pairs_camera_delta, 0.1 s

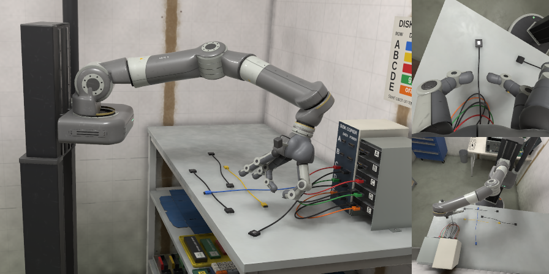R 203 158 1432, -34 94 9, -63 -30 72, 26, tips 0 -26 158, 30 125 157, 0 23 160, -30 124 157. Base. Camera 613, 5 -97 -26

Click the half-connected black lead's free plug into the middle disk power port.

position x=-23 y=+25 z=-11 rotation rx=-6.6 ry=-7.6 rz=+8.1 grip=+1 thumb thumb_x=+0 thumb_y=+1 thumb_z=+0 middle middle_x=+0 middle_y=+0 middle_z=+0 ring ring_x=+0 ring_y=+0 ring_z=+0 | base forward=+0 left=+0 turn_left=+0.0
